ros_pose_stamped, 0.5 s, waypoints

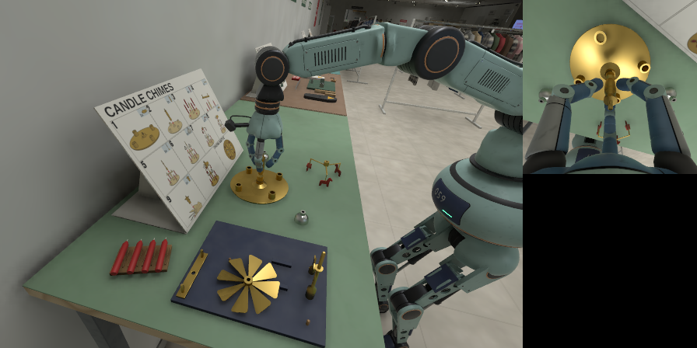R 678 32 78, 0 0 -100, -25 -97 0, 24, tips 0 -20 147, 17 10 146, -17 10 147. Base. Camera 713 614 423, -5 -84 -55, -100 1 8
pose: {position: {x: 0.6780, y: 0.0319, z: 0.0781}, orientation: {x: 0.992, y: -0.124, z: 0.000, w: 0.000}}
gripper: {position: 0.0240}
thumb: {thumb_x: 0.0000, thumb_y: -0.0202, thumb_z: 0.1469}
index: {index_x: 0.0172, index_y: 0.0097, index_z: 0.1463}
middle: {middle_x: -0.0173, middle_y: 0.0101, middle_z: 0.1467}
base: {forward: 0.0000, left: 0.0000, turn_left: 0.000}

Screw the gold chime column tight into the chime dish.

pose: {position: {x: 0.6779, y: 0.0318, z: 0.0781}, orientation: {x: 0.908, y: 0.420, z: 0.001, w: 0.001}}
gripper: {position: 0.0237}
thumb: {thumb_x: 0.0000, thumb_y: -0.0194, thumb_z: 0.1469}
index: {index_x: 0.0167, index_y: 0.0101, index_z: 0.1463}
middle: {middle_x: -0.0174, middle_y: 0.0101, middle_z: 0.1467}
